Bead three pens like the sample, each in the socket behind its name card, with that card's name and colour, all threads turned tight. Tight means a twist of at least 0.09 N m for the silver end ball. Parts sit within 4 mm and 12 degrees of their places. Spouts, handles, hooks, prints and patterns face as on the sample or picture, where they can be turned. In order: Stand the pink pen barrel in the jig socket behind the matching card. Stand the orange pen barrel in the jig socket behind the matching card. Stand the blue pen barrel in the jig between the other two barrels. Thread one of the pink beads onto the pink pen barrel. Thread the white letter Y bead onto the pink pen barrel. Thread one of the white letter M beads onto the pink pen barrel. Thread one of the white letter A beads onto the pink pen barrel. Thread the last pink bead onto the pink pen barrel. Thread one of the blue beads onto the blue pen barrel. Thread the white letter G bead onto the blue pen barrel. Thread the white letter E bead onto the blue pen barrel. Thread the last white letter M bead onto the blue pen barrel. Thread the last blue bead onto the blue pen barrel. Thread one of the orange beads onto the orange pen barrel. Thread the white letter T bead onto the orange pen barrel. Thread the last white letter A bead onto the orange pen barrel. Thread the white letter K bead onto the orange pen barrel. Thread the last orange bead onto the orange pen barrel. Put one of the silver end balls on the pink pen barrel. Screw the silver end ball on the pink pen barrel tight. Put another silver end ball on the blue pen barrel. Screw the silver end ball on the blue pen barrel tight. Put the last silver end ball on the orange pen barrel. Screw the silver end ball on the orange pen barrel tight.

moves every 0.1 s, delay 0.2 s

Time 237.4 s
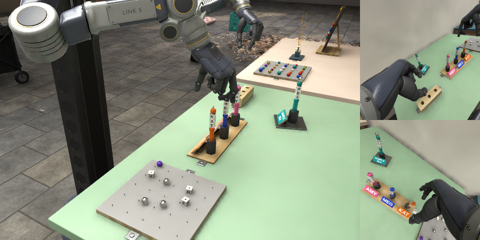C528 R521571435491597523590518460089t515492624i520603625m505589626r490540566l479539559e427527409 L558565533479591464437515576018t515477624i515429626m506457574r490460566l479461559e487558579

hold
R496500497499499499500t500512501i500491501m500491500
R491501491499497499500t500517501i500488501m500488500e489498497
R484504482498495499500t500515501i500487500m500489500e479499496
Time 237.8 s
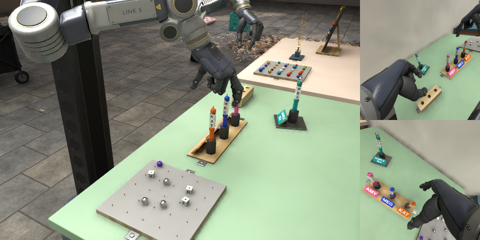C528 R521571435491597523590518460096t515488623i524606624m506606625r490540566l479539559e427527409 L558565533479591464437515576018t515477624i515429626m506457574r490460566l479461559e487558579

R475508471497492498500t500512500i500489500m500489500e467501497
R469511464497489497500t500514500i500488500m500488500e459502499
R466512460497488497500t500513500i500488500m500488500e457501501
R465513459496488497500t500511500i500489500m500488500e460500504
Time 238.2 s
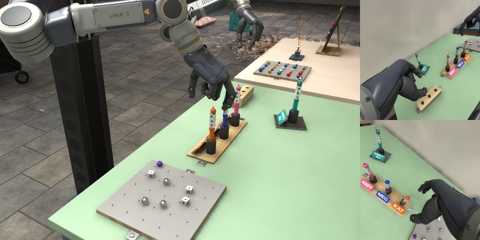C528 R515573427491598519593515466070t515506625i524590625m506592626r490540566l479539559e418527407 L558565533479591464437515576018t515477624i515429626m506457574r490460566l479461559e487558579

R466515459496488497500t500509500i500488500m500488500e464499506
R467516460496488497500t500509500i500488500m500488500e470499507
R467518461496488497500t500502499i500497499m500498499e475501508
R467520462496487497500t501516496i499491498m500491497r500501498l500500498e480503508
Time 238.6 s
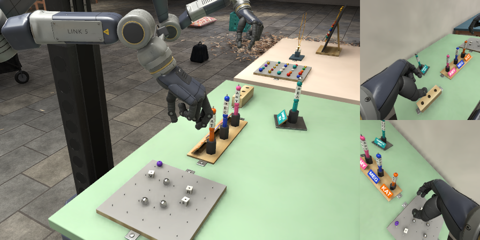C528 R500579409493599512598509483039t515521625i524574626m506576626r490540566l479539559e400527409 L558564533479591464437515576018t515477624i515429626m506457574r490460566l479461559e487558579

R468523463496487497500t500501500i500499500m500497500r500501500l500500501
R471528466495488497500t501513497i499492499m500492499r500500499l500500499
R475534470495488497500t499496502i500501501m500500501r500500501l500500501
R481535479496489498500t500507498i500496499m500496499r500500499l500500499
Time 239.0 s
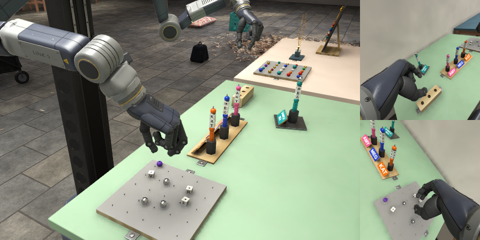C528 R487588391497600506600503501018t516532623i523565624m506567624r490540565l479539559e390529412 L558565533479591464436515576018t515477624i515429626m506457574r490460566l479461559e487558579

R489530489497491499500t499493502i501503501m500501501r500500501l500500501
R495521496498494499500
R499512500e504502500
R500504500
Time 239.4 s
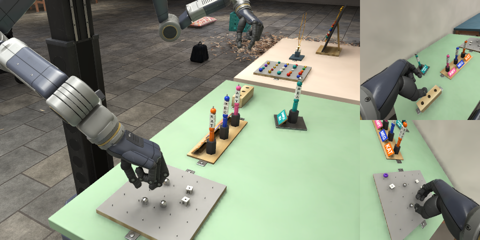C528 R479602381499600501599500516014t515534623i523563625m506564624r490540565l478539559e392534416 L558564533479591464437515576018t515477624i515429626m506457574r490460566l479461559e487558580

hold
R499499501
hold
hold
hold
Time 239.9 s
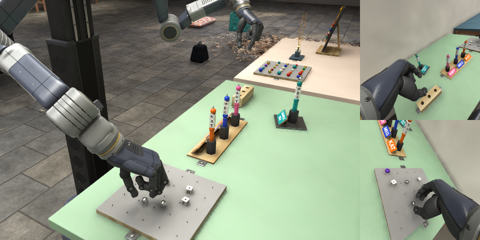C528 R479606381500600500598500518023t515528624i524566625m506565625r490540566l478539560e393535416 L558564533479591464437515576018t515477624i515429626m506457574r490460566l479461559e487558580

R499504501
R499509502
R500512502
R500511501
R500508501
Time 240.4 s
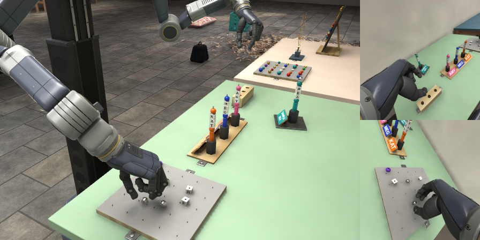C528 R478608381500600500598500518023t515528624i524566625m506565625r490540566l478539560e393536416 L558564533479591464437515576018t515477624i515429626m506457574r490460566l479461559e487558580

R499504500
R499502500
hold
hold
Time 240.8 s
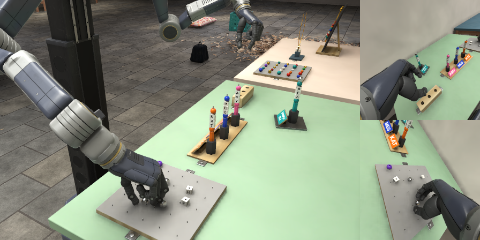C528 R479612381500600500598500518023t515528624i524566625m506565625r490540566l478539560e395537417 L558564533479591464437515576018t515477624i515429626m506457574r490460566l479461559e487558580

Rt500506500i500495500m500496500
hold
Rt500506500i500494500m500495500
Rt500506500i500494500m500495500
Rt500505500i500494500m500495500
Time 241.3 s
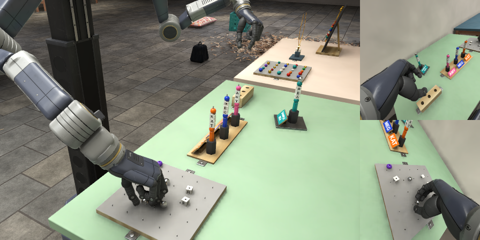C528 R479612381500600500598500518015t515532625i524561626m506562625r490540566l478539560e395537417 L558564533479591464437515576018t515477624i515429626m506457574r490460566l479461559e487558580

Rm500495500
Rt501501499i499499499m500495500
Rt501504499i499496499m500499500
Rt501509497i499494498m500499498r500500498l501500499
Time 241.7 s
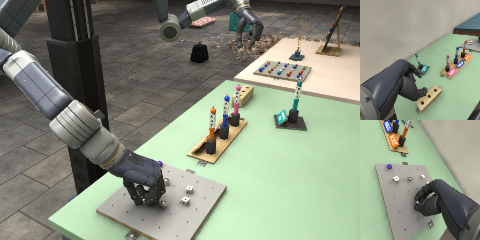C528 R479612381500600500598500518008t514534625i525558626m506557625r490540566l478539560e395537417 L558564533479591464437515576018t515477624i515429626m506457574r490460566l479461559e487558580

Ri499495499m500500499r500500497l501500497
Rm500499499r500500497
Rt501508498m500498499r500500497l500500497
Ri499495498m500497499r500500497
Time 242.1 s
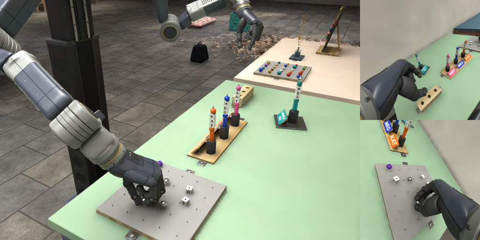C528 R479612381500600500598500518007t514535625i524557626m506556625r490540565l479539558e395537417 L558564533479591464437515576018t515477624i515429626m506457574r490460566l479461559e487558580

Rl500501498
Rr500501498
R499499501m500498499l500501499
R499496501
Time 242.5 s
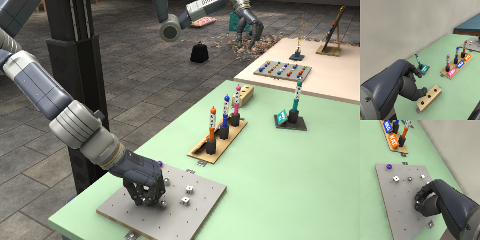C528 R479612381500600500598500518006t514535625i524557626m506556625r490540561l479539555e395537417 L558564533479591464437515576018t515477624i515429626m506457574r490460566l479461559e487558580

R500490501r500501499l500501499
R500480502
R502471504499498500500e491488494
R507462511499497500500e491484491
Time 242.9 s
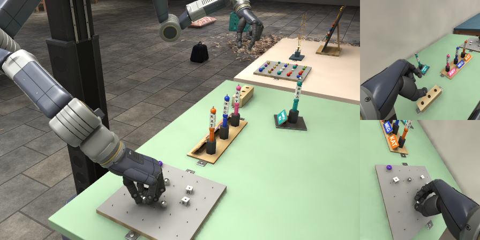C528 R479610381500600500598500518006t514535625i525557626m506556625r490541560l478541554e394537417 L558564533479591464437515576018t515477624i515429626m506457574r490460566l479461559e487558580

R512456518500497500500e493484490
R518458526501497500500e498486490
R522463532500496500500e504488490
R526469536500496500500e509490490
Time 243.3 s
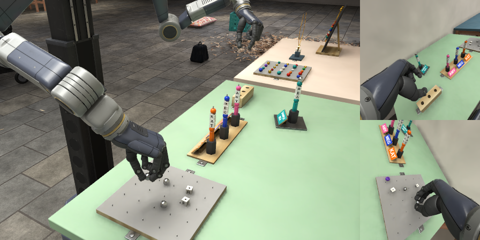C528 R482595385500600499598500521006t514535625i525557626m506556625r490542559l478541554e390531414 L558564533479591464437515576018t515477624i515429626m506457574r490460566l479461559e487558579

R528475539500496500500e514492489
R530480541501496500500e519494490
R530483542500497500500e523495491
R531486543500497499500e527496492
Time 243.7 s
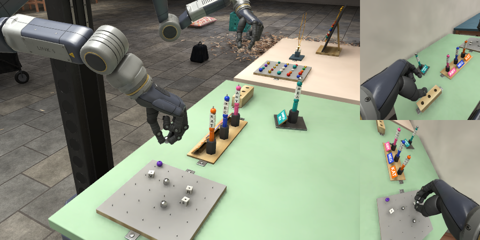C528 R493581400500600499596500527006t514535625i525557626m506556625r490542559l478541554e394527410 L558565533479591464436515576018t515477624i515429626m506457574r490460566l479461559e487558579

R531489543500496499500e530498493
R531491543500496500500e534498494
R531493543500497500500e537498496
R531495544500497499500e539499499
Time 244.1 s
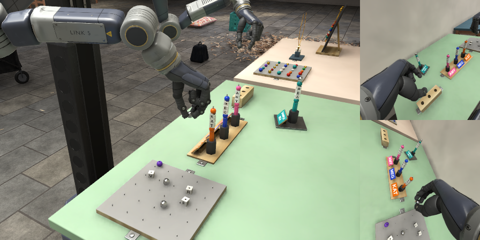C528 R506575419500600499595500532006t514535625i525557626m506556625r490542559l478541554e405525406 L558565533479591464437515576018t515477624i515429626m506457574r490460566l479461559e487558579

R531496544501496499500e541499502
R532497544501496500500e543499505
R532499543500497500500e545499509
R531500543500497499500e544498512
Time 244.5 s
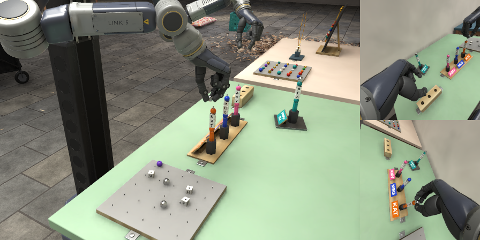C528 R522573440500600500593500538006t514535625i525557626m506556625r490542559l478541554e427524406 L558564533479591464437515576018t515477624i515429626m506457574r490460566l479461559e487558579

R531501543500496499500e543498515
R530502543500496499500e543498518
R529503541500497499500e540497520
R523502532500498499500
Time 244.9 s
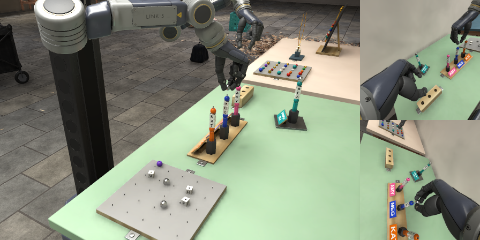C528 R534573457500600500591500542006t514535625i525557626m506556625r490542559l478541554e441523411 L558565533479591464437515576018t515477624i515429626m506457574r490460566l479461559e487558579

R516502523500498499500
R508501513
R503500506
hold
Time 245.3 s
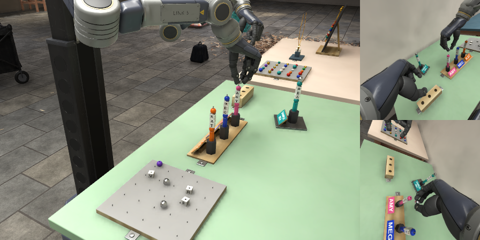C528 R545575471500600500589500546006t514535625i525557626m506556625r490542559l478541554e455522418 L559565534479591464437515576018t515477624i515429626m506457574r490460566l479461559e487558579

hold
hold
Rt502508498
hold
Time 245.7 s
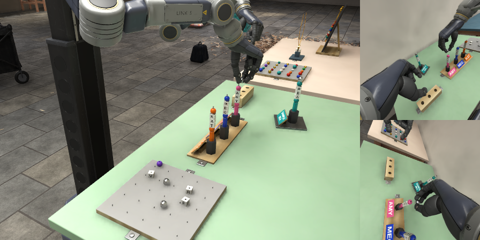C528 R546575473500600500589500546006t514535625i525557626m506556625r490542559l478541554e456522420 L558565534479591464437515576018t515477624i515429626m506457574r490460566l479461559e487558579

hold
hold
hold
R498500499
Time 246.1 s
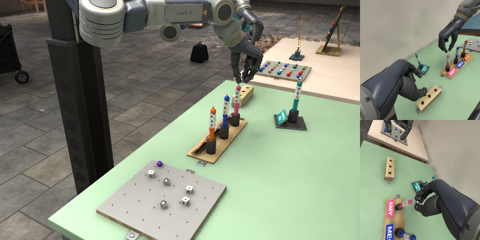C528 R546575473501600500589500546006t515535625i525557626m506556625r490542559l478541554e456522420 L558565534479591464437515576018t515477624i515429626m506457574r490460566l479461559e487558579

hold
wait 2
R496499504
R495499508
R495501507
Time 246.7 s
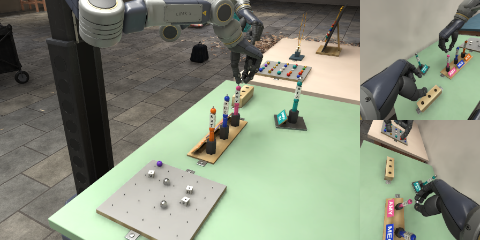C528 R546575473501600500589500546006t515535625i525557626m506556625r490542559l478541554e456522419 L558565534479591464437515576018t515477624i515429626m506457574r490460566l479461559e487558579

R496503505
R497504503
R498504501
R499504499
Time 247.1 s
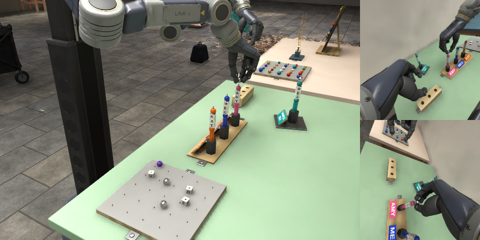C528 R544576475501600500589500546006t515535625i525557626m506556625r490542559l478541554e456523420 L558565534479591464437515576018t515477624i515429626m506457574r490460566l479461559e487558579

R499504499
R499503500
R498502501
R498501500
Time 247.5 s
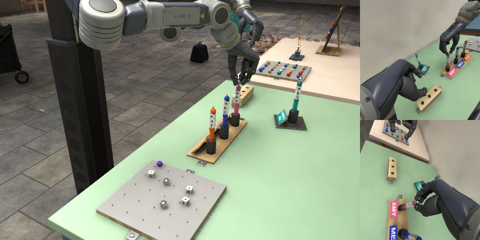C528 R544578475500600500589500546006t515535625i525557626m506556625r490542559l478541554e456524420 L558565534479591464437515576018t515477624i515429626m506457574r490460566l479461559e487558579

hold
hold
R499500500
R499500500500502500500
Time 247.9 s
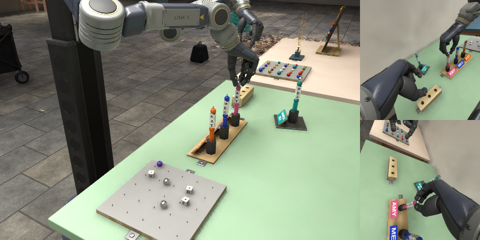C528 R544578476501600500589500546006t515535625i525557626m506556625r490542559l478541554e455524421 L558565534479591464437515576018t515477624i515429626m506457574r490460566l479461559e487558579

R499500500500512500500
R498501501500523500500e502504504
R498501501500534501500
R498501500500542500500
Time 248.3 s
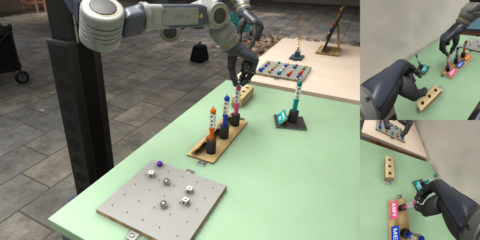C528 R544578476500600500594500535006t515535625i525557626m506556625r490542559l478541554e455525421 L558565533479591464437515576018t515477624i515429626m506457574r490460566l479461559e487558579

R499501500499546500500
R499501500499547500500e520508530
R499501500500548500500
R499501500500548500500
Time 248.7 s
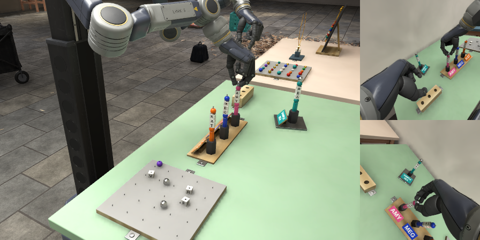C528 R544578476500600500597500474006t514535625i525557626m506556625r490542559l478541554e458530428 L558564534479591464437515576018t515477624i515429626m506457574r490460566l479461559e487558579

R499501500499548500500e528496541
R499501500499548500500
R499501500500548500500
R498501500500547500500
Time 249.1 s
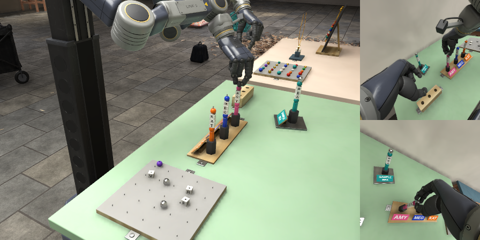C528 R544578476500600500556500417006t514535625i525557626m506556625r490542559l478541554e469530443 L558565534479591464437515576018t515477624i515429626m506457574r490460566l479461559e487558579

R498501501500541501500
R498501501500532501500
R497501500500519500500
R497501500
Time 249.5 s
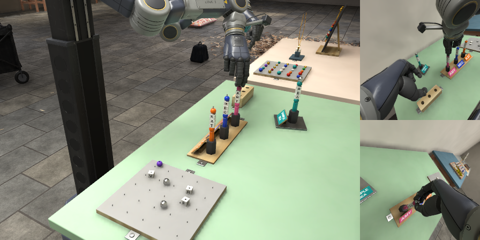C528 R545578476500600500496500400006t514535625i525557626m506556625r490542559l478541554e478526462 L558565534479591464437515576018t515477624i515429626m506457574r490460566l479461559e487558579

hold
hold
R499501500501499501500t502506499i499496499
R499501500501496501500t501502500i500498500m500499500e501498496
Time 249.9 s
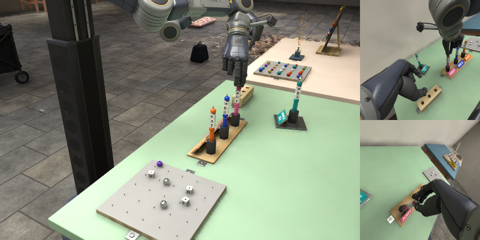C528 R544578476500600499485499401006t514535625i525557626m506556625r490542559l478541554e479523467 L558565534479591464437515576018t515477624i515429626m506457574r490460566l479461559e487558579

R498501500500486500500t500499500i500501500m500501500
R498501500500475500500t500498500i500502500m500502500
R498502499501464501500t500497500i500503500m500504500
R498501499501456501500t500496500i500504500m500505500e480513459
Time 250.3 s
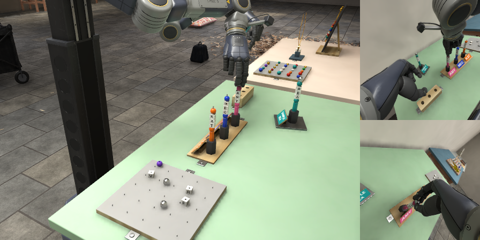C528 R544578476500600499499499400008t514534625i525558626m506557625r490542559l478541554e479524464 L558565534479591464436515576018t515477624i515429626m506457574r490460566l479461559e487558579

R498499500500453500500t500495499i499506499m500506500r500500502l500499502
R498499500500453500500t500497499r500499505l500499504
R498500500501453500500e475505459
R498499500501452500500t501500500i500501500r500499503l501499503
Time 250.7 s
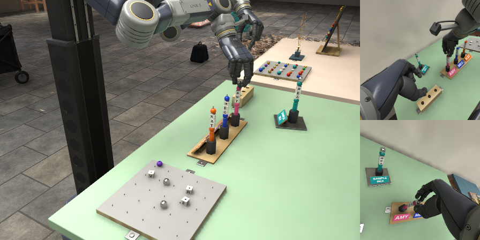C528 R544579476500600499566500425020t514529624i524564625m506564625r490541562l478540556e468531443 L558565533479591464437515576018t515477624i515429626m506457574r490460566l479461559e487558579

R498499499500452500500r500500502l501499502e476496464
R498499499500453500500r500500502
R499499499501455500500i500499500l500500501
R499499499501456500500e491485478
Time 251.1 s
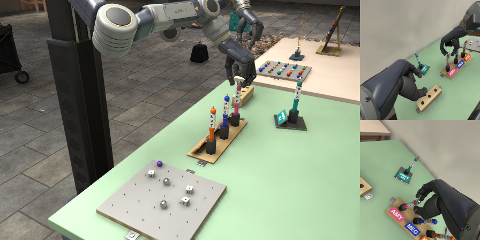C528 R544579476499600499598500479021t515529624i524565625m506564625r490540565l479539559e460531431 L558564534479591464437515576018t515477624i515429626m506457574r490460566l479461559e487558579

R500499498501459500500
R500499498501461500500
R500498499501462500500
R500498499500462500500
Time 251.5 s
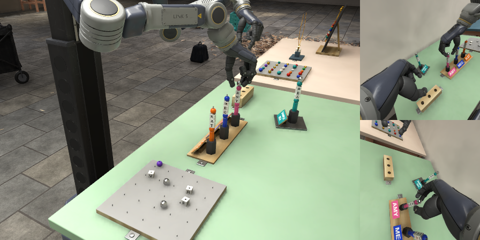C528 R544579476499600499591501541020t515529624i524564625m506564625r490541566l479539559e456525421 L558565534479591464436515576018t515477624i515429626m506457574r490460566l479461559e487558579

R500499500500462500500
R499500500500459500500
R499499500500455500500
R499498501501458499500
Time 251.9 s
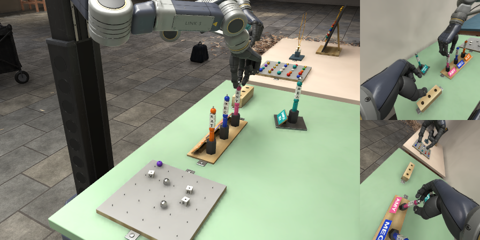C528 R544579475499600499548501588020t515529624i524564625m506564625r490541566l479539559e463522425 L558564533479591464437515576018t515477624i515429626m506457574r490460566l479461559e487558580

R499499501501466499500e530484530
R499499500500480500500
hold
R497500499500499500500
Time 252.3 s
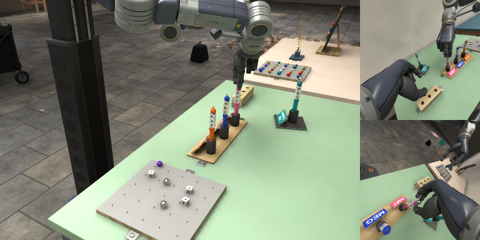C528 R544579476500600500502500600020t515529624i524564625m506564625r490541566l479539559e472518435 L559565534479591464437515576018t515477624i515429626m506457574r490460566l479461559e487558579

hold
Rt500502500i500498500m500498500
Rt500505500i500496500m500496500
R499499500500502500500i500496500m500496500
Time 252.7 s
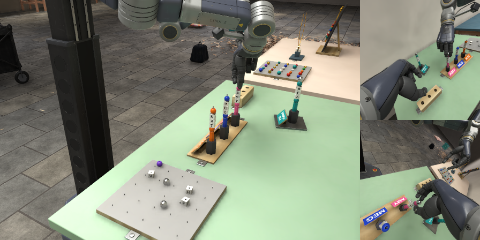C528 R544579476499600500499500600020t515529624i524564625m506564625r490541566l479539559e474516437 L558565533479591464437515576018t515477624i515429626m506457574r490460566l479461559e487558579

R499499499500503499500t500504500i500495500m500496500
R498500499500504499500t500504500i500495500m500496500
R498500499499512500500t500504500i500495500m500495500
R498500499499524500500t500499500i500495500m500501500
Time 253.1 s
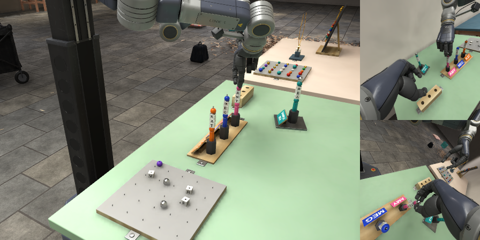C528 R544579476500600500503500600009t515534624i524558625m506559625r490541566l479539559e473517436 L558565534479591464437515576018t515477624i515429626m506457574r490460566l479461559e487558579

R498500499500535500500i499494500m500501500e473511473
R498500499500541500500t500504499i499498499m500498499
R498500500500543500500t501509498i499498499m500495499r500500499l500500499
R497500501500543500500t501512497i499498498m500494498r500500497l501500497e477516489
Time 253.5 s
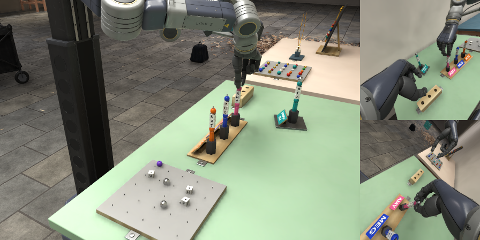C528 R544579475499600499541501591009t515533625i524554626m506559625r490541566l479539559e465520428 L558564534479591464437515576018t515477624i515429626m506457574r490460566l479461559e487558579

R498500501501543499500t501510497i499497498e479529503
R499499501500543499500m499493497r500500497l501501497e484533514
R499499500500543500500i499497499r500500497
R499499499500545500500l500500498
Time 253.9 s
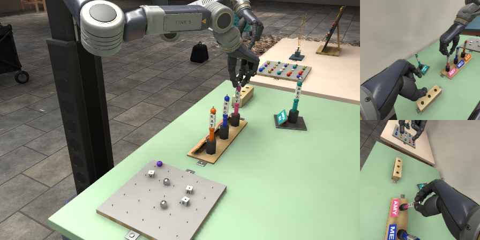C528 R544579476500600500587500549006t515536624i523554625m507559626r490540563l479539557e455528423 L558565534479591464436515576018t515477624i515429626m506457574r490460566l479461559e487558579

R500499499500549500500t501508498r500500497l500500498
R500500500499552500500e519507530
R500500500499554500500r499500497l500501498
R499499499499554500500
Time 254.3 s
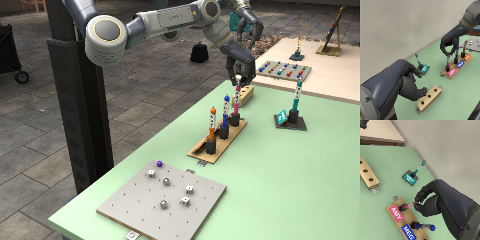C528 R544579476500600501598501482006t515536624i523554625m506559626r491540560l479540554e454537431 L558565534479591464437515576018t515477624i515429626m506457574r490460566l479461559e487558579

R499500499499554500500e533490541
R499499500499554501500t500509497r500501498l500501498
R499499500499554501500
R498499500500549500500
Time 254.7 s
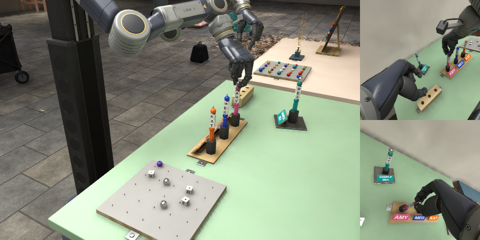C528 R545579476500600500555500417006t515536625i523554625m506559626r490540558l478541552e465536447 L558565534479591464437515576018t515477624i515429626m506457574r490460566l479461559e487558579

R498499500500540500500r500502499
R498499500500528500500
R498499500500514500500
R498499499
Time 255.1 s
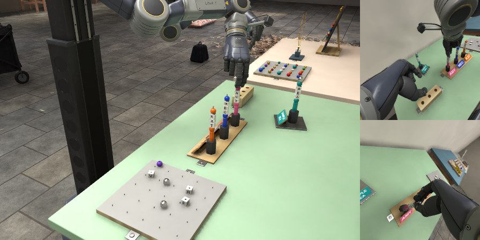C528 R545579476500600500492500400005t515536624i523554625m506559626r490542556l478542551e476528466 L559565534479591464437515576018t515477624i515429626m506457574r490460566l479461559e487558579

hold
hold
R498499499500498500500t500505499i500499500m500496499
R498499500500496500500t500501500i500499500m500499500
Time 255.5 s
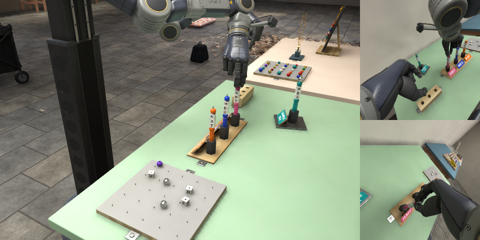C528 R544579476500600500485500401005t515536624i523554625m506559626r490543556l478542551e478525469 L558565534479591464437515576018t515477624i515429626m506457574r490460566l479461559e487558579

R498499500500487500500t500499500i500501500m500501500e495507486
R499500499500475499500t500498500i500503500m500503500
R498500498500464500500t500497500i500504500m500504500
R498499499500457500500t500494500i500508500m500506500r500499502l500499501
